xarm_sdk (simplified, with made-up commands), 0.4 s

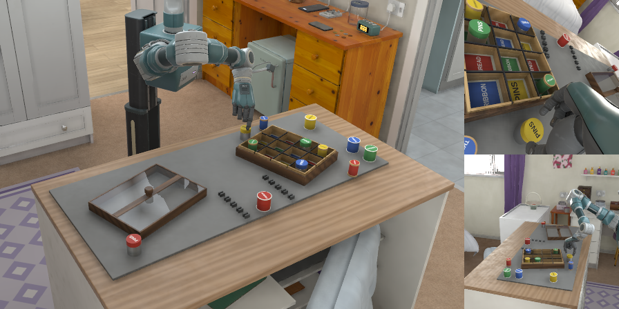R 418 -95 1020, 0 0 -100, 54 -84 0, 27, tips 15 18 124, 15 76 125, 7 43 74, -10 40 66, -21 39 59. Base. Camera 1087 -1645 1913, -36 78 -52, 90 44 4
arm.set_servo_cartesian([417.6, -94.5, 1020.2, 179.9, 0.4, 32.8])
arm.set_gripper_position(240)
arm.move_thumb(15.0, 17.7, 124.0)
arm.move_index(15.2, 76.4, 125.3)
arm.move_middle(6.6, 43.4, 74.1)
arm.move_ring(-10.3, 40.1, 65.9)
arm.move_little(-21.2, 39.5, 59.2)
base.move(0.0, 0.0, 0.0)

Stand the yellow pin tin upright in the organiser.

arm.set_servo_cartesian([417.0, -93.5, 1001.5, 179.9, 0.1, 33.0])
arm.set_gripper_position(260)
arm.move_thumb(14.9, 16.1, 124.0)
arm.move_index(15.2, 77.6, 125.3)
arm.move_middle(6.6, 43.4, 74.2)
arm.move_ring(-10.4, 40.2, 66.0)
arm.move_little(-21.6, 39.3, 59.2)
base.move(0.1, 0.0, 0.0)
